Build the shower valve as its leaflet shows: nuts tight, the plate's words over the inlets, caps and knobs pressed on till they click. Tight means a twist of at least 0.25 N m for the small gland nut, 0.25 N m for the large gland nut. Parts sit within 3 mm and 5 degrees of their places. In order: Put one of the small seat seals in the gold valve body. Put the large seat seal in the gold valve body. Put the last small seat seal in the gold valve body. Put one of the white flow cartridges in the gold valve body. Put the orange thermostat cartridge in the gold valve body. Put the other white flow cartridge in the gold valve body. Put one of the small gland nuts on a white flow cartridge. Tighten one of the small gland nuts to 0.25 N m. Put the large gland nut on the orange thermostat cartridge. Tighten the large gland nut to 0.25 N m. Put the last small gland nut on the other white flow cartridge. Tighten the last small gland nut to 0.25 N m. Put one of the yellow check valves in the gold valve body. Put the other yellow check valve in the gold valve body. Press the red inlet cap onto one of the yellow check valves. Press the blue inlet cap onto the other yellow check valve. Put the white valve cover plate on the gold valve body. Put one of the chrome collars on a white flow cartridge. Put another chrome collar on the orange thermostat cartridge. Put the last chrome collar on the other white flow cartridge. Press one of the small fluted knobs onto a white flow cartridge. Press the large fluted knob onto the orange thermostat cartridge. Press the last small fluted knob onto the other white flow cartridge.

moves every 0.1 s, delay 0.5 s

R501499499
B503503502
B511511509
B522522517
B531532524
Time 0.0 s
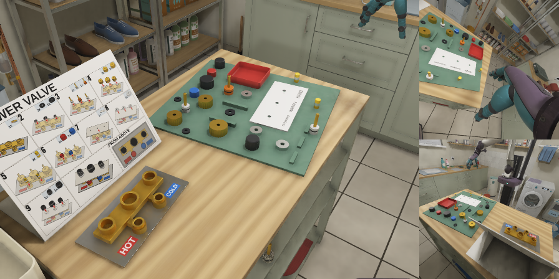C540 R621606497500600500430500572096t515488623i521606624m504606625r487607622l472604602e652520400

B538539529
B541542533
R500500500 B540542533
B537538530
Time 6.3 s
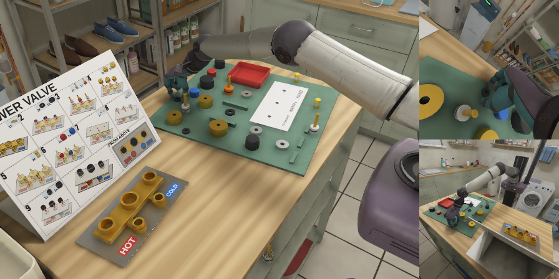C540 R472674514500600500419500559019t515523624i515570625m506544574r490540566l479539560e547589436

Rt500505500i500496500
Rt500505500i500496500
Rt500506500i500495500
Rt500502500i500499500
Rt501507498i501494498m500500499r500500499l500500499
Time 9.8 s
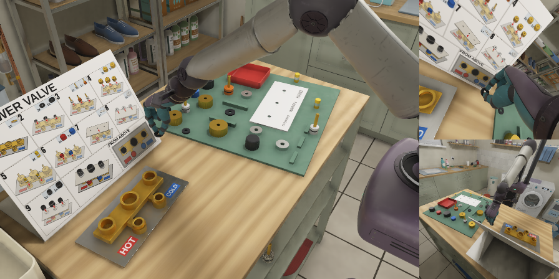C540 R464658442497600497419500558000t515537623i516559624m506544565r490542558l478541553e544551388

R478501438499500501500
R477501438499500501500
R477501438499500501500
R477500438
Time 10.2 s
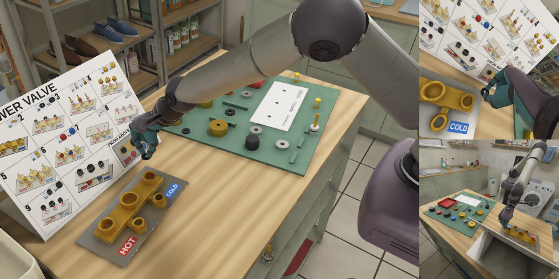C540 R457659420497600496419500558000t515537623i516559624m506544565r490542558l478541553e542554369

R479501440499500501500
R483503451
R488506465
R494505481
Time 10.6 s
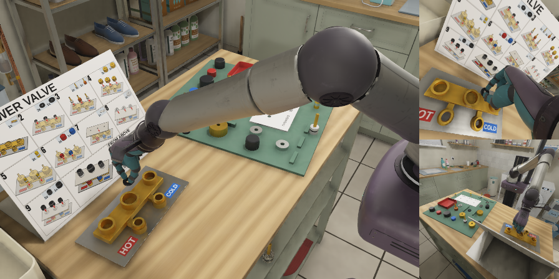C540 R450659401496600495419500558000t515537623i516559624m506544565r490542558l478541553e542559356

hold
hold
hold
R501499500499500500500
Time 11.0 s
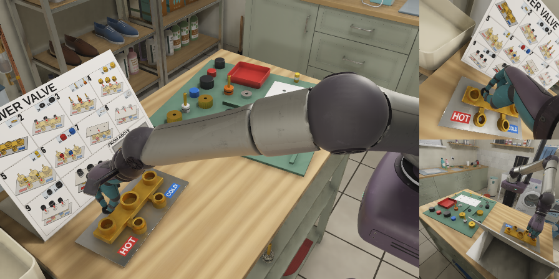C540 R442661380495600494419500558000t515537623i516559624m506544565r490542558l478541553e543569341

hold
R502502501
R503508501e498507498
R504513502e498509497
R503514501
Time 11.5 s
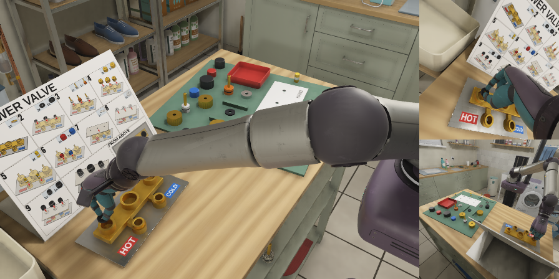C540 R441661378495600494419500558000t515537623i516559624m506544565r490542558l478541553e543571340

R502510501
hold
hold
Rt501505499i500497499
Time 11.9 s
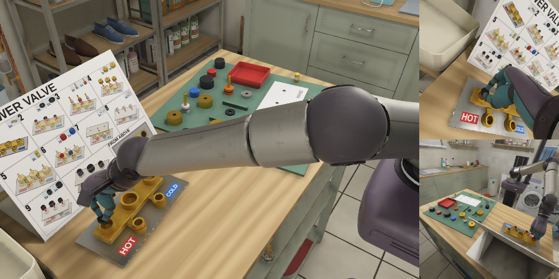C540 R442663378495600493419500558000t515537623i516559624m506544565r490542558l478541553e542572339

Rt501506499i501496499m500501499r500501499l500500499
Rt501508498i501494498m500501498
Rt501506498i501496499m500500499
R502499500t500497500i499505501m500499503r500498503l500500501
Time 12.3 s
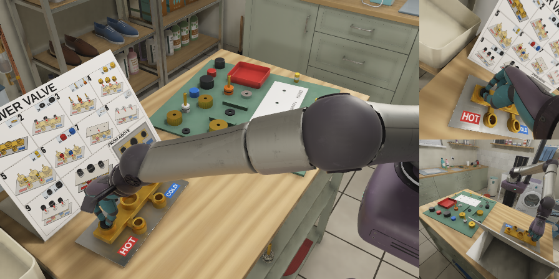C540 R442666378495600493419500558000t515536623i516558624m506544565r490542558l478541553e542573339

Rt500486501i499514502m500499504r500499504l501498505
Rt500483501i499517502m500499509r500498508l501498507
R504494505i499515501
R510484513i500506500l500499503
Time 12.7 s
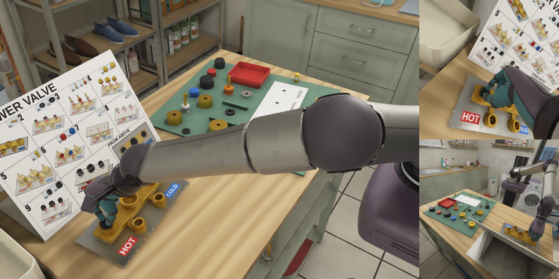C540 R442666378495600493419500558000t515536624i516558624m506545564r490543557l478541552e542573339

R519480527m500501502r500500502
R528486541501500500500i500499500l500500501
R534494551
R537499556501500499500
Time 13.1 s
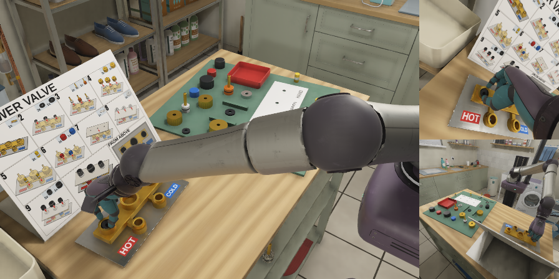C540 R442666378495600493419500558016t515526624i515569626m506543569r490541562l479540556e542573339

R538499557
R539500556501500499500
R539500556
R539500556501500499500
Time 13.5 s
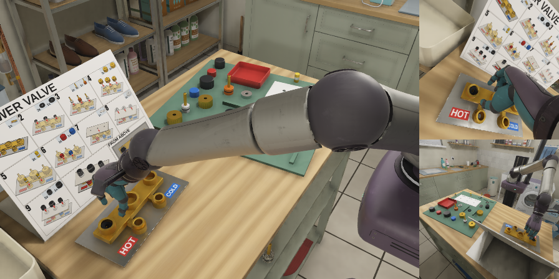C540 R448661388495600494419500558026t515519624i515575626m506544574r490540566l478539559e544562347

R538499557501500499500
R538499556
R538500556501500499500
R538500556
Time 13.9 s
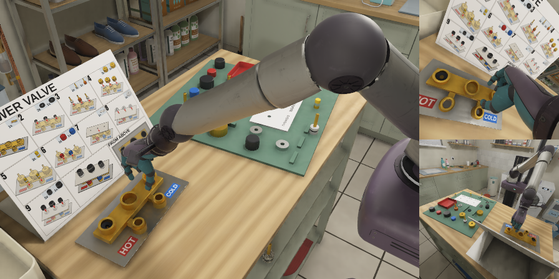C540 R459662405496600494419500559026t515519624i515575626m506544574r490540566l478539560e545554360

R538500557
R538500557501500500500
R538499557501500500500
R538499556501500499500
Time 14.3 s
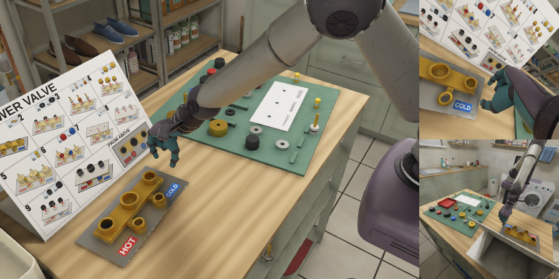C540 R472662425497600496419500559026t515519624i515575626m506544574r490540566l478539560e549546381

R538500556
R538500556501500499500
R539501557
R538500557501500500500
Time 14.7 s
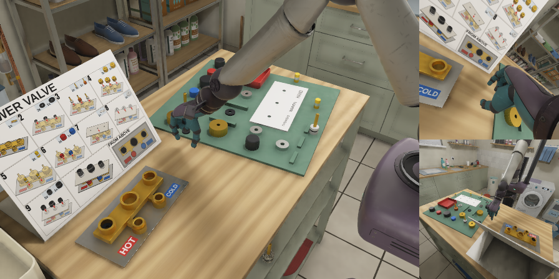C540 R485662445498600497419500559026t515519624i515575626m506544574r490540566l478539560e557542403

R538500556501500500500
R538500555
R533503548501500500500
R524510535
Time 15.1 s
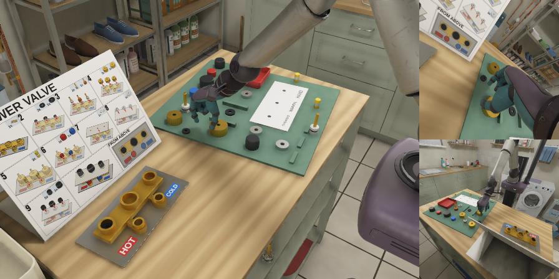C540 R498663465499600498419500559026t515519624i515575626m506544574r490540566l478539560e568542421

R514512520
R507509508
hold
R501500500
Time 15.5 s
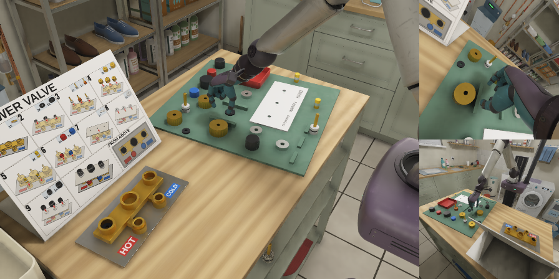C540 R510663485500600499419500558026t515519624i515575626m506544574r490540566l478539560e581545435

hold
hold
hold
hold
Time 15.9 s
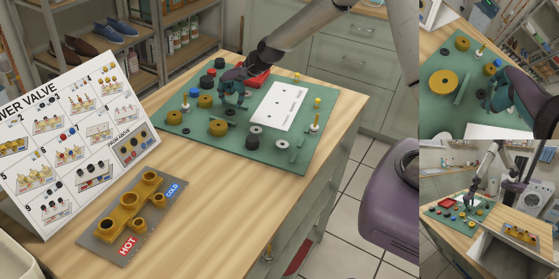C540 R517666495500600499419500558026t515519624i515575626m506544574r490540566l478539560e587550442

R501498499
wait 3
R501509500
R501518501
R501524501500500499500
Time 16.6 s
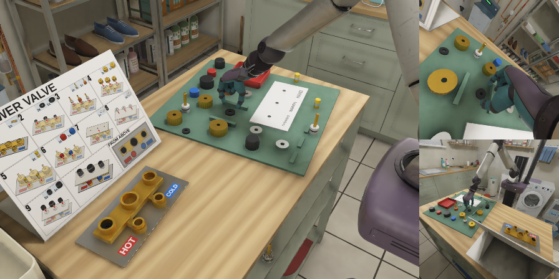C540 R517666495499600500419500558026t515519624i515575626m506544574r490540566l478539560e587550442

R500521500
R500513499
R501506499
hold
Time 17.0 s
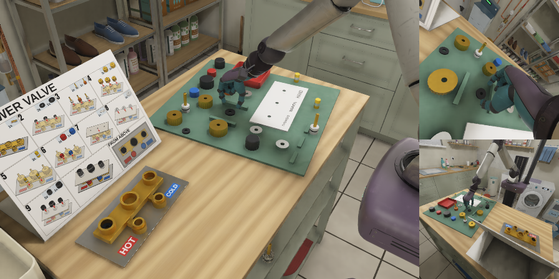C540 R517669495500600500419500558026t515519624i515575626m506544574r490540566l478539560e587551444

hold
R501501499500500500500t500505500i500495500
hold
Rt500505500i500494500
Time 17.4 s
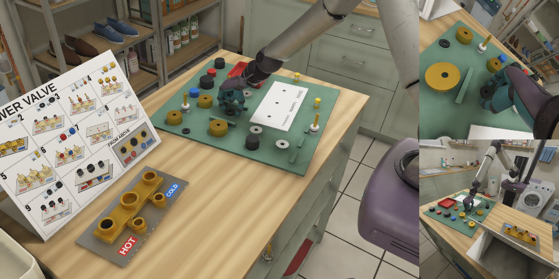C540 R517674495500600500419500558026t515519624i515574626m506544574r490540566l478539560e586555446

Rt500504500i500494500
Rt500504500i500493500
Rt500504500i500493499
Rt500504500i500492499
Rt500502500i500497499
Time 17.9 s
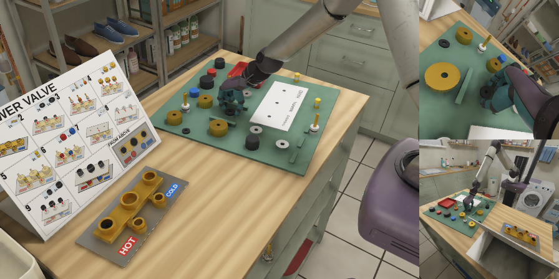C540 R517674495500600500419500558021t515522624i515573626m506544574r490540566l478539560e586555446

Rt500505499i501492499m500500499r500500499l500500499
Rt500507498i501490498m500500497r500500497l501500498
R502499499t500507498l501500497
R502496499t500507498i501490497m500500497r500500497
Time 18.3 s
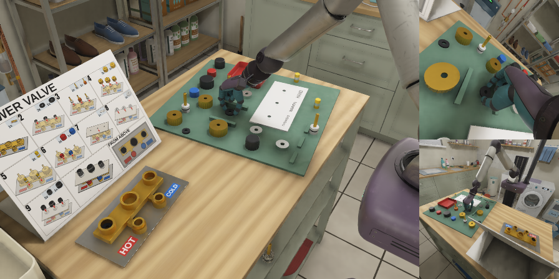C540 R517674495500600500419500558015t515526625i515568626m506544574r490540566l478539560e586555446

R500486496m500500497r500500497l500500498
R496473491t501505499l500501498
R487468479t501506499i501494499m500500498r500501498
R477475463499500500500t501507498i501493498m500500498r499501498l500501498
R467486450499500501500t501508498i501492498m500500497
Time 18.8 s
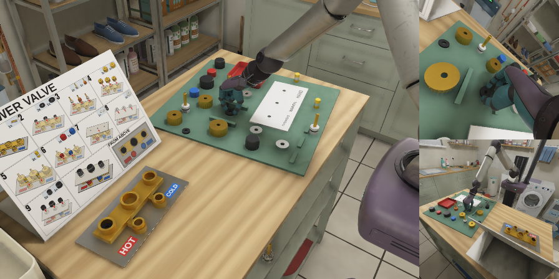C540 R517674495500600500419500558012t515528624i515566626m507544572r490540564l479539558e586555446

R463494444499500501500t501509497i501491497m500500497r500501498l500501498
R462497442499500501500t501511497i502490497m500500497r500501498l500501498
R462497441i502489496r500501498
R462497441499500501500m500501498r500501498l500500498
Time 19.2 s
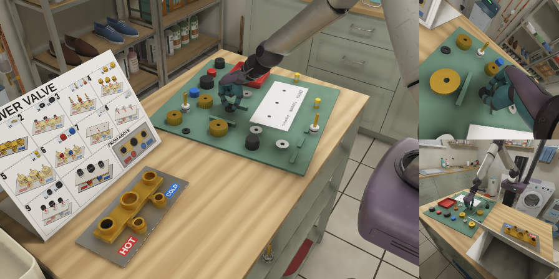C540 R515667493500600500419500559007t515531624i516561624m507544569r490541561l479540555e585550441

R462498441
R462498442499500501500
R462498442499500501500
R462497442498500501500
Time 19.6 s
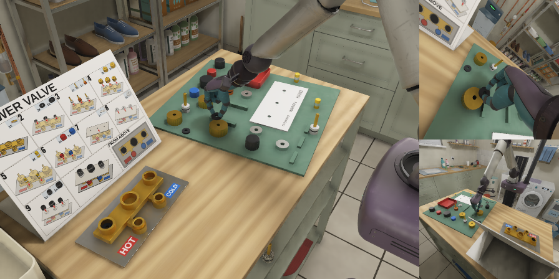C540 R503664474499600499419500558007t515531624i516560625m507544565r490542559l478541553e574544429

R463498442
R462498442
R463498442499500501500m500500499r499501499l500501500e475515431
R462497442e479519430
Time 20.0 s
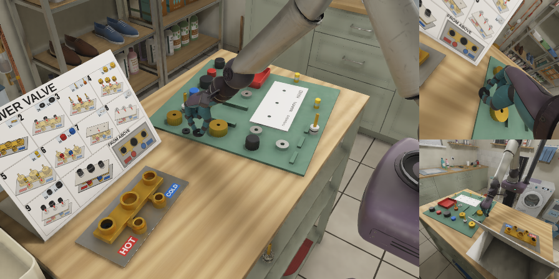C540 R490663454498600497419500558007t515531624i516560625m507545564r490543557l478541551e561542412

R462497442499500501500e483522432
R462497442499500501500e487526435
R463497442e490529439
R467500448499500501500e492529449
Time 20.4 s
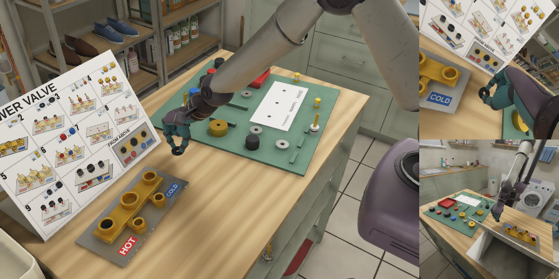C540 R475663431497600495419501558007t515531624i516560625m507545564r490543557l478541551e549546385

R475503459e494525462
R484504474e495518477
R493503488500500501500e497510489
Re499504496
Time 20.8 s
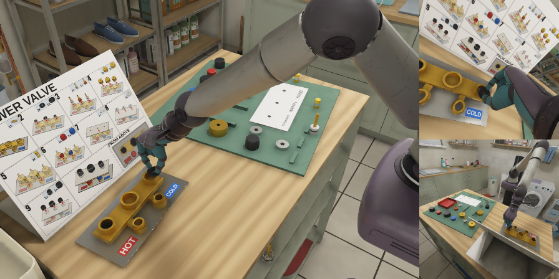C540 R461662411496600494419501559007t515531624i516560625m507545563r489543556l478542551e544554363

hold
hold
hold
hold
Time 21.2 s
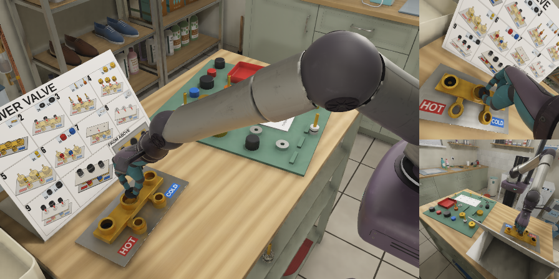C540 R452663397496600493419500559007t515531624i516560625m507545563r489543556l478542551e542560352

hold
R502498501
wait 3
R500503502
R499507502
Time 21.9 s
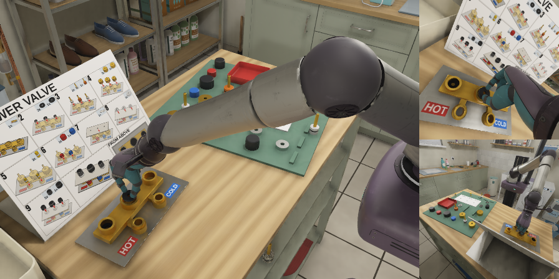C540 R452663397495600493419500559007t515531624i516560625m507545563r489543556l478542551e542561352

R499510502
R500509501
hold
hold
hold
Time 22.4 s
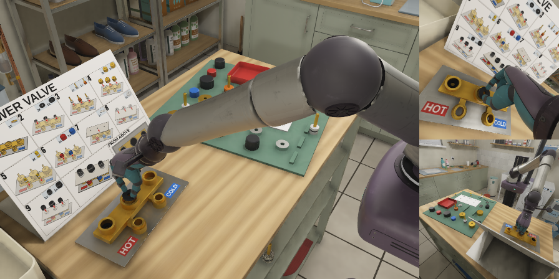C540 R452664397495600493419500559007t515531624i516560625m507545563r489543556l478542551e542561353

hold
R502498501t501506498i501496498m500500502r500499501l501499501
Rt500496500i499506500m499499505r500499504l501498505
R502497502t500489501i499513501m499497508r500498505
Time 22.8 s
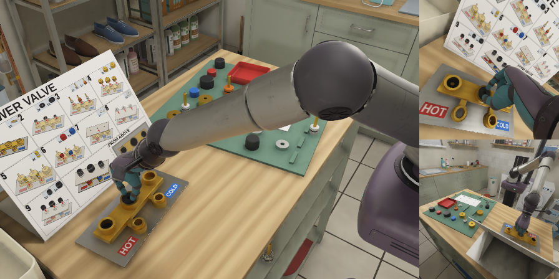C540 R451667397495600493419500558007t515531624i516560625m507545563r489543556l478542551e541563353

R506494512500499500500t500487501i499515501m500499508r501498507
R512491525500497500500t500491501i499510501m500500506
R519491542501496500500t500497500i500503500r500498504l500500502
R523495553501494499500m500500502r500500502
R526499559501494499500
R527500560501493499500l500500502
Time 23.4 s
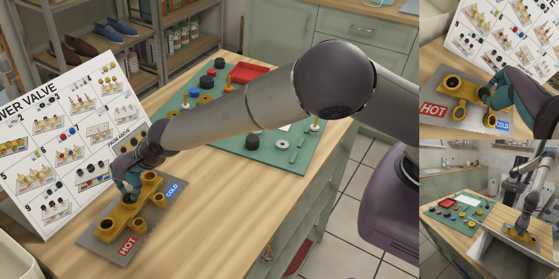C540 R452666398495600493419500558016t515525624i515568625m506543569r490542561l478540555e541562354

R527499560502494499500
R527499561502494499500
R527500561502494499500l501499501
R527500561502493500500
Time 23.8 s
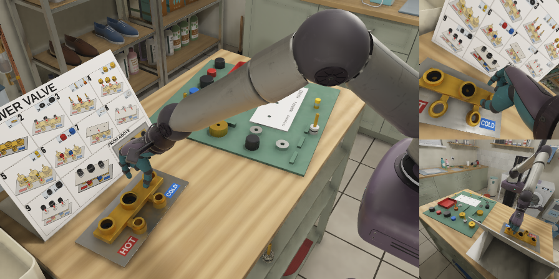C540 R458664412496600494416500554025t515519625i515574625m506543574r490540566l478540558e542553374

R527500561501493500500
R527500561501494500500
R526500561501494499500e526509551
R525501557502494499500e524511545
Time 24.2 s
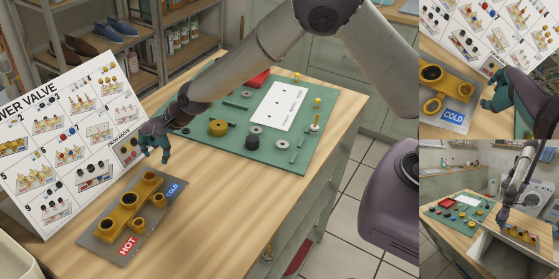C540 R466665433498600496412500548025t515519624i515574625m506543574r490540566l478540559e548549398

R520506545501495500500e518513537
R515512530501497500500e512514529
R508511515e505511517
Re501507508
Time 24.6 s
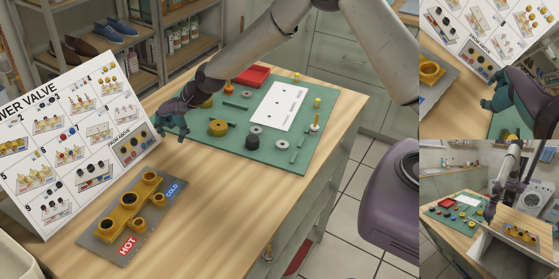C540 R475665455499600498409500541025t515519624i515574625m506543574r490540566l479539560e557551420

hold
hold
hold
hold
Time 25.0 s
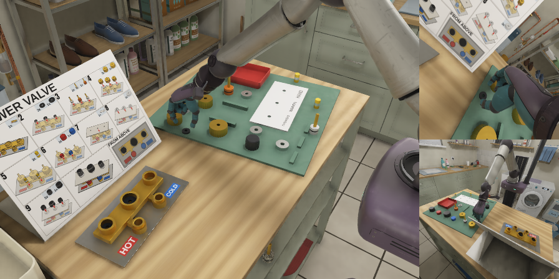C540 R481668470500600499407500536025t515519624i515574625m506543574r490540566l479539560e563555431

hold
R501500499
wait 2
R501506498
R502513498
R502516498
R502514500
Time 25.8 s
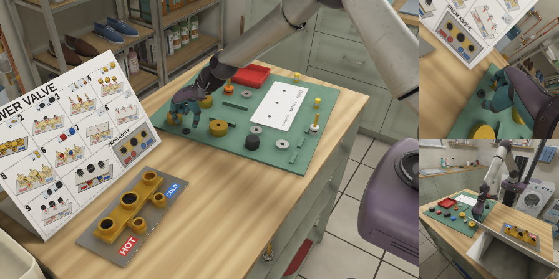C540 R482669471500600500407500536025t515519624i515574625m506543574r490540566l479539560e563555431

R501508500
hold
hold
Rt500505500i500496500
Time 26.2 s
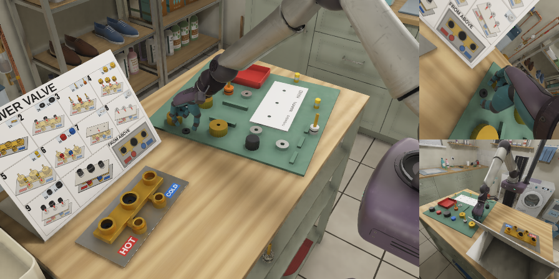C540 R482672470500600500407500536025t515519624i515574625m506543574r490540566l479539560e562556432

hold
hold
Rt500506500i500496500
Ri500496500
Rt500506500i500496500
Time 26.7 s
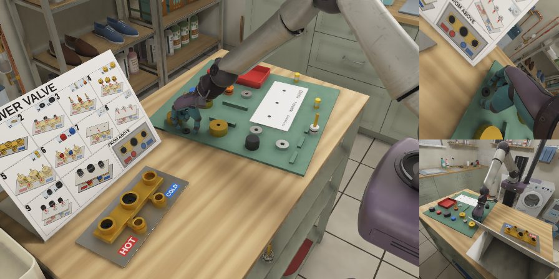C540 R482674470500600500407500536025t515519624i515574625m506543574r490540566l479539560e562558434

Rt500507499i500495500
Rt500507499
Rt500507499i500495500
Rt500504500i500495500
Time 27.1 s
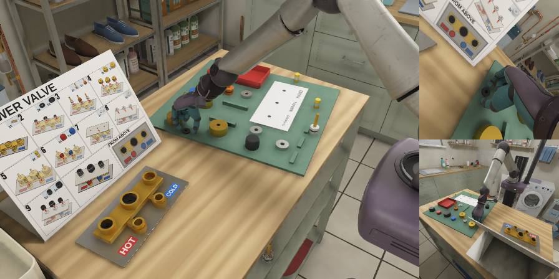C540 R482674470500600500407500536020t515522625i515570625m506543574r490540566l479539560e562558434

Rt500503500i500495500
Rt500501499i500497499
Rt500506498i501492497m500500499r500500499l500500498
Rm500500497r500500497
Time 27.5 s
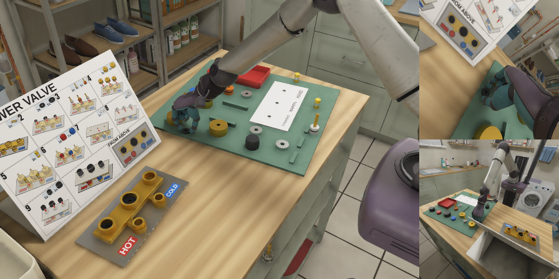C540 R482674470500600500407500536011t515529624i515565625m506543574r490540566l479539560e562558434

R502501499t500507498l500500497
R502497499t501506499i501494499m500500497r500500497
R501493497m500500497l500501498
R497486487r500501498
R492482474499500501500t500504499i500496499m500500498l500501498
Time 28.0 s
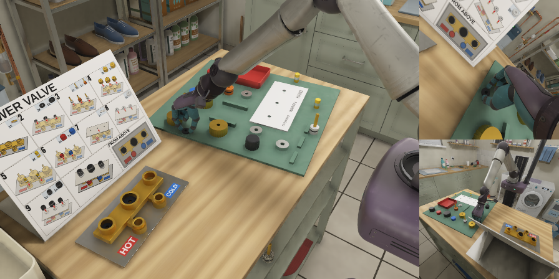C540 R482674470500600500407500536009t515530624i515564625m506543574r490540566l479539559e562558434

R485481458498500501500t500504499i500496499m500501498r499501498
R481485447498500501500t499499502i499501502m500500506r500499505l500499504
R477488440497500501500t499498502
R477490437t500500502i500500502r500499505
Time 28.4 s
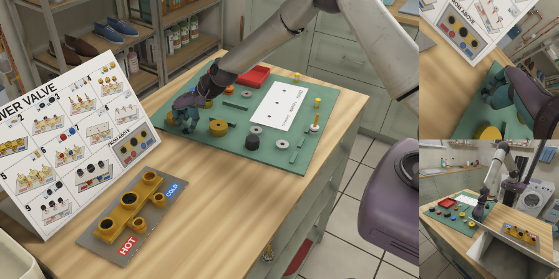C540 R482673470500600500407500536002t516534623i516559624m507543570r490540562l479539556e562558433

R483492453498500501500t500504500i501495500
R491495474t500505500i501494500
Rt500505500i501495499
Rt500504499i500495499m500500499
